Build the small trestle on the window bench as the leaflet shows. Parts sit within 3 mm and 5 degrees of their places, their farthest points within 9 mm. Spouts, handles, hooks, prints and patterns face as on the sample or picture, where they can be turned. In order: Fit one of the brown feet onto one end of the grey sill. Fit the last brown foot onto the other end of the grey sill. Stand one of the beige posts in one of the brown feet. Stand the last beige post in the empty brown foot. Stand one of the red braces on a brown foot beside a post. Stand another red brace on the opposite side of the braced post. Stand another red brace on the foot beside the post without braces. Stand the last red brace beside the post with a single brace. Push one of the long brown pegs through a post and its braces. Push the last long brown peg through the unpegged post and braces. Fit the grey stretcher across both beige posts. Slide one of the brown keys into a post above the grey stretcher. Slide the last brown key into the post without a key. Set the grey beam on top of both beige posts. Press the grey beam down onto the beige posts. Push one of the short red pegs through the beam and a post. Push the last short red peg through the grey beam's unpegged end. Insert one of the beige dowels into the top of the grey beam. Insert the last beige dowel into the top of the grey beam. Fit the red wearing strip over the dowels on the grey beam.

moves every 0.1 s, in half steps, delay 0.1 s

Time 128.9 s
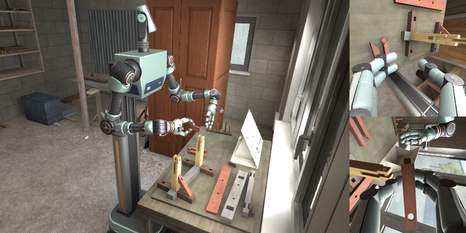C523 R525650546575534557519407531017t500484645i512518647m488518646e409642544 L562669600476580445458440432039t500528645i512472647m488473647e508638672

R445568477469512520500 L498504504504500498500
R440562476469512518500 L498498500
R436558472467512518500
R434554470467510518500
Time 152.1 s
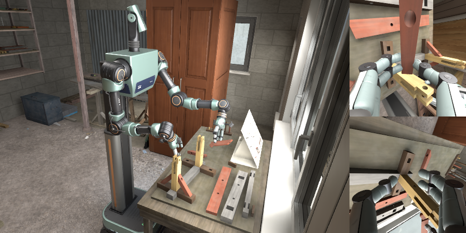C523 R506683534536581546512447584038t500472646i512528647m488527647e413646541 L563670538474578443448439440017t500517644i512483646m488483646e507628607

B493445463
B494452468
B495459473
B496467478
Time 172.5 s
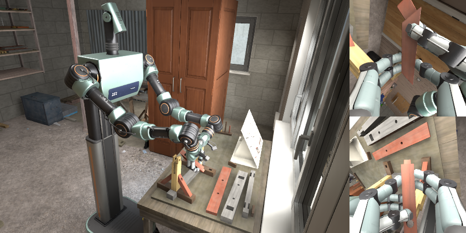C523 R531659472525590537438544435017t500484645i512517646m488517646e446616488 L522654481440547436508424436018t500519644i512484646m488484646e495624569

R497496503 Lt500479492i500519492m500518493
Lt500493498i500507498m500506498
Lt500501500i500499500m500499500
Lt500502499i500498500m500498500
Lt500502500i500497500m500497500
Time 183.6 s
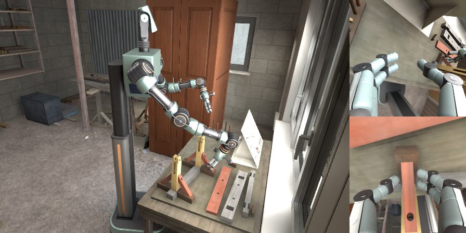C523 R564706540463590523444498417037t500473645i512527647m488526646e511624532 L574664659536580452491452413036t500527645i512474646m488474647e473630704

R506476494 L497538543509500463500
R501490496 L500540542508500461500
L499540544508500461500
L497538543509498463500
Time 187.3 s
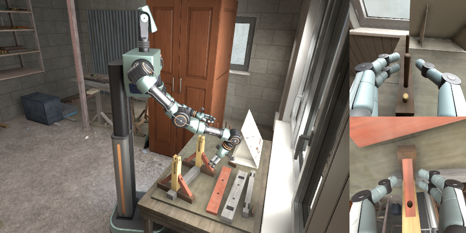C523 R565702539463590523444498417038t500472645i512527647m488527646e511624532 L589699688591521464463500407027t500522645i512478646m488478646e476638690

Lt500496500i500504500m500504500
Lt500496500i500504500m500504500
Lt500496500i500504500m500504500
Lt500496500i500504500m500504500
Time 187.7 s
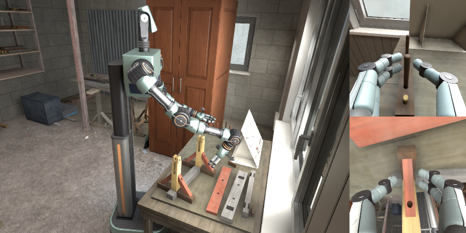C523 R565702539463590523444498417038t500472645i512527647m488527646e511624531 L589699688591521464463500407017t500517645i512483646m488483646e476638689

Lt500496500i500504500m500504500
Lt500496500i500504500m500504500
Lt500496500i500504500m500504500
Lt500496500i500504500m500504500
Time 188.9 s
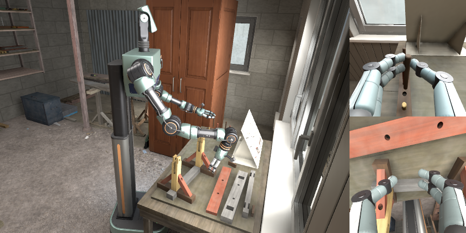C523 R561695513476597507449493414038t500472645i512527647m488527646e497634521 L587688684589520460457509410006t500512645i512488646m488488646e467636695

R481474404483492487500 L477490459521522486500
R485480424487494488500 L475492459524522484500
R489486448490496491500 L475490457526524485500
R492490472 L474492454526524485500
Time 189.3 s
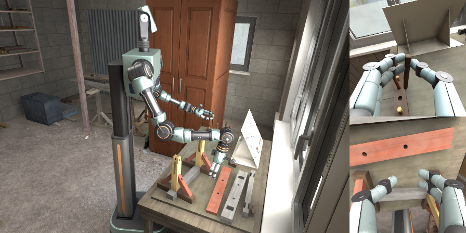C523 R558691496484599496452489413038t500472645i512527647m488527646e489635512 L582687675583519448445529422006t500512645i512489646m488488646e465637694

R496496493 L475492457523522486500
L475490457523524486500
L477490458526524485500
L475490457524524484500
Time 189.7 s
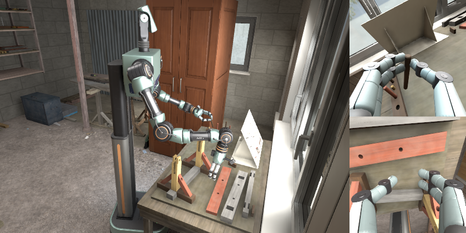C523 R558690495484599495452488413038t500472645i512527647m488527646e489635512 L577685665576521438437549439006t500512645i512489646m488488646e462637694

L474490456524524484500
L475490457526524485500
L475488457525522487500
L475488457523522486500
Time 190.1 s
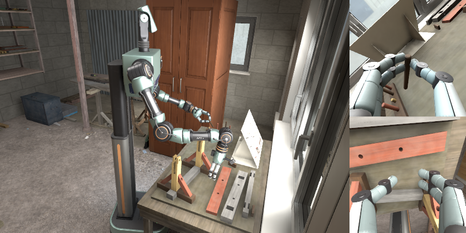C523 R558690495484599495452488413038t500472645i512527647m488527646e489635512 L572684656567525430435565461006t500512645i512489646m488488646e460637694

R498498499 L475490457524524484500
L476490455524524484500
L478490456523524486500
L477490458523522486500
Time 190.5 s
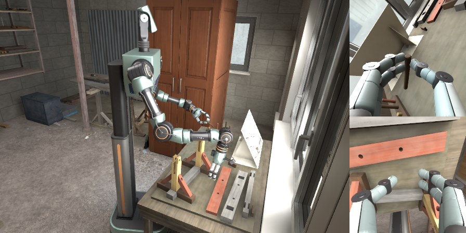C523 R558690495484599495452488413038t500472645i512527647m488527646e489635512 L567682646557531424438577485006t500512645i512489646m488488646e458637692

L477488459523520486500
L480492469518516489500
L486494479512514493500
L493496489
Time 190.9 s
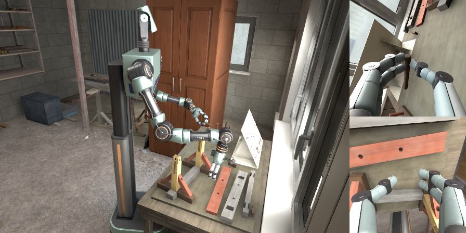C523 R558690495484599495452488413038t500472645i512527647m488527646e489635512 L563681639550537422444583503006t500512645i512489646m488488646e457638690

hold
hold
hold
L498498499501500498500
hold
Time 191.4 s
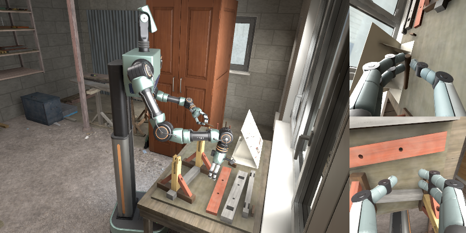C523 R558690495484599495452488413038t500472645i512527647m488527646e489635512 L563681639550538422444583504006t500512645i512489646m488488646e457638690

R498500499
hold
hold
hold
B499501497
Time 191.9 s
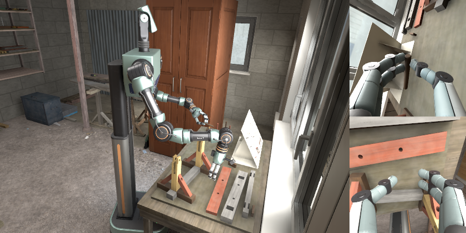C523 R558691495484599495452488413038t500472645i512527647m488527646e489635512 L563681638550538422444583504006t500512645i512489646m488488646e457638690

B498502489
R498498501 B495505477
B493507465
B490510452
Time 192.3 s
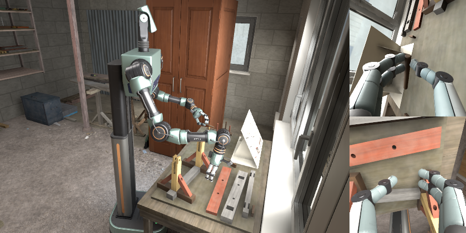C523 R550691490484599496447488416038t500472645i512527647m488527646e481635511 L564681633545538419445583508006t500512645i512489646m488488646e461638691

B488511444
B487513436
B486515430
B485516424
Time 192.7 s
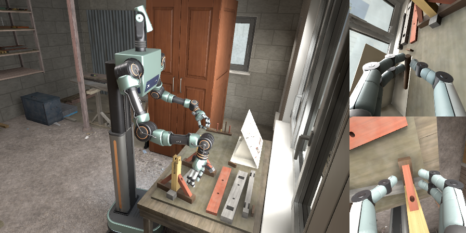C523 R523691478484599500432488428038t500472645i512527647m488527646e460635511 L563681615529538412447583518006t500512645i512489646m488488646e473638692

B484516423
B485516422
B486515427
B486515429
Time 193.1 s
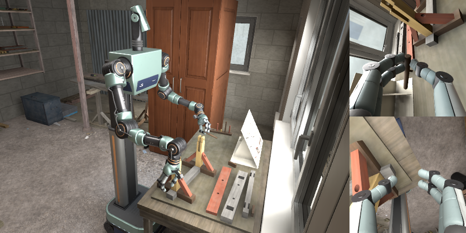C523 R488691470484599503417489445038t500472645i512527647m488527646e434635517 L558681595508537408453583530006t500512645i512489646m488488646e488638690

B486514434
L499498502 B489511444
B491509454
B493507464
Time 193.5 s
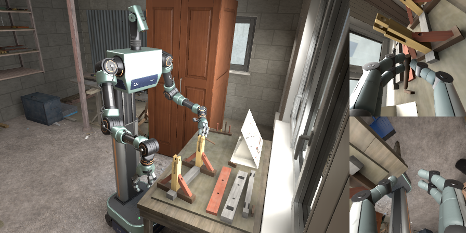C523 R460691470485599506409489460038t500472645i512527647m488527646e416635526 L552681581492537408459583537006t500512645i512489646m488488646e499638686

B495505475
B498502489
hold
hold
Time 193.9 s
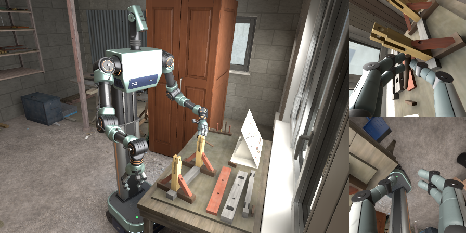C523 R453691471485599507407488464038t500472645i512527647m488527646e411635528 L550681577487538408460583539006t500512645i512489646m488488646e502638685

L487496501502504495500 B500500500
L474494500503508488500
L461496500505514482500
L450498500509518476500
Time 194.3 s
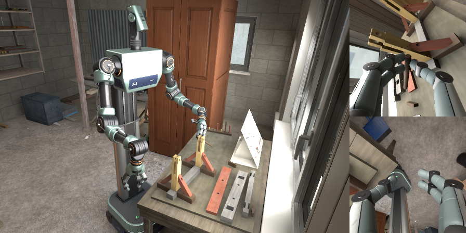C523 R453691471485599507407488464038t500472645i512527647m488527646e411635528 L545680577485541410469585544006t500512645i512489646m488488646e500639686

L444502500510522474500
L443504499510522474500
L443510499510522472500
L445514498510522472500
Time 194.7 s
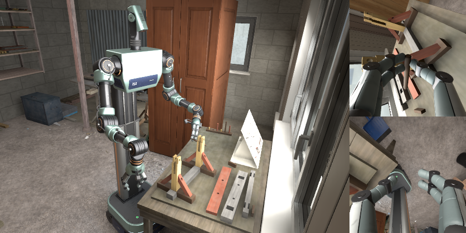C523 R453691471485599507407488464038t500472645i512527647m488527646e411635528 L533682577481551416494585553006t500512645i512489646m488488646e492640685

L445520498510520474500
L443524499510520474500
L443528499510522474500
L445532500510522474500
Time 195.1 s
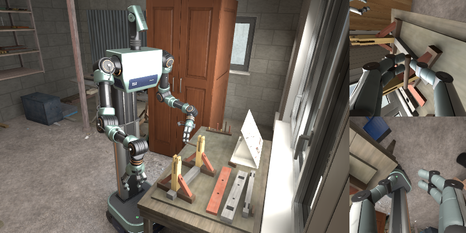C523 R453691471485599507407488464038t500472645i512527647m488527646e411635528 L521688576480562424520579558006t500512645i512489646m488488646e479642679

L452532499508518477500
L462530497507514482500
L483520492505510487500
L505508487
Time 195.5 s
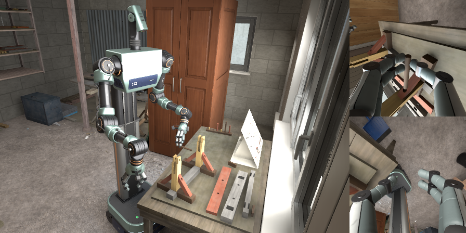C523 R453691471485599507407488464038t500472645i512527647m488527646e411635528 L513694575481568430537571559006t500512645i512489646m488488646e469643672

L511502491501502497500
hold
hold
hold
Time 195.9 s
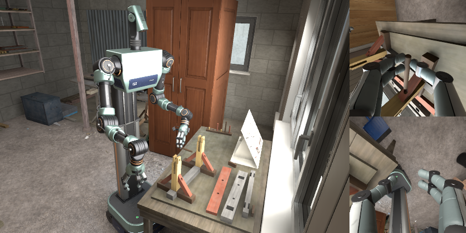C523 R453691471485599507407488464038t500472645i512527647m488527646e411635528 L515695574481569430539571559006t500512645i512489646m488488646e470643670

hold
hold
L503500503
L506500504
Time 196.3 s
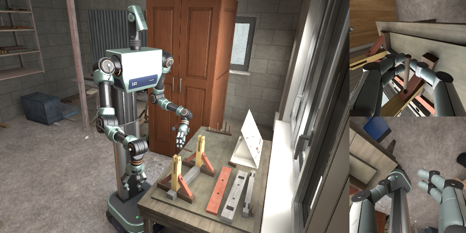C523 R453691471485599507407488464038t500472645i512527647m488527646e411635528 L515695574481569430539571559006t500512645i512489646m488488646e470643671

hold
L501500502
hold
hold
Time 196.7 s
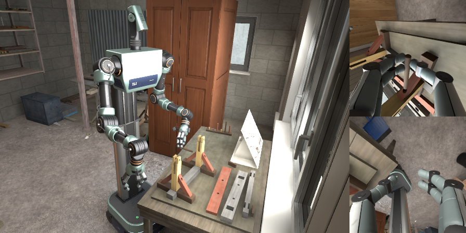C523 R453691471485599507407488464038t500472645i512527647m488527646e411635528 L516695574481569430539571559006t500512645i512489646m488488646e471643671

hold
L504496500
L509494496
L509496496
L507500495
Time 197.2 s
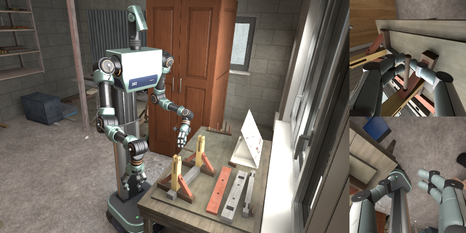C523 R453691471485599507407488464038t500472645i512527647m488527646e411635528 L517695573481569430539571559006t500512645i512489646m488488646e473644670

L505500496t500490496m500506498
L505500496
L505500496
L507500497
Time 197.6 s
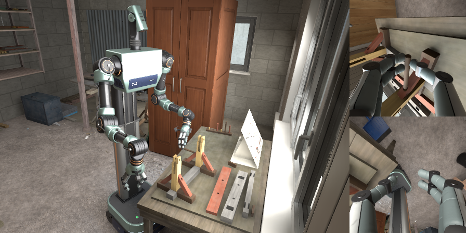C523 R453691471485599507407488464038t500472645i512527647m488527646e411635528 L519695572481569430539571559006t500511645i512488646m488488646e474644669

L507498497
L509498496
L508498494
L508498494
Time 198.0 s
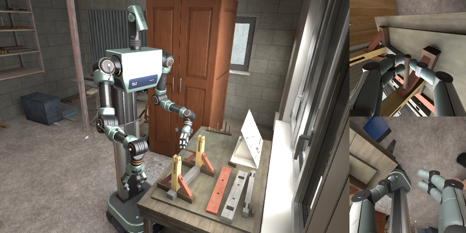C523 R453691471485599507407488464038t500472645i512527647m488527646e411635528 L521695570481569430539571559006t500511645i512488646m488488646e476645668

hold
hold
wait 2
L504500500
L507500497499500498500
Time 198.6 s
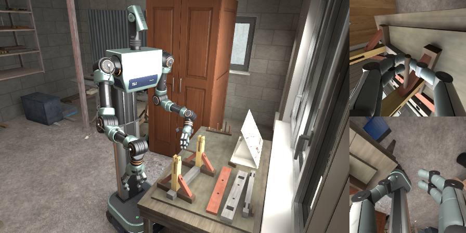C523 R453691471485599507407488464038t500472645i512527647m488527646e411635528 L521695570481569430539571559006t500511645i512488646m488488646e477645667

L507498497
L507498497
L506498498
L506498498
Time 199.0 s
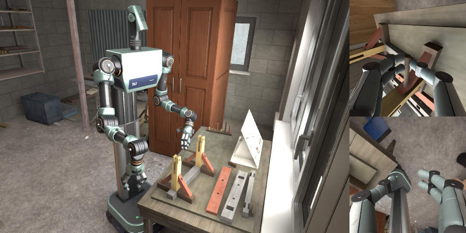C523 R453691471485599507407488464038t500472645i512527647m488527646e411635528 L523695569482569430539570559006t500511645i512488646m488488646e478645666

L507498497
L507500497
L504500498
hold
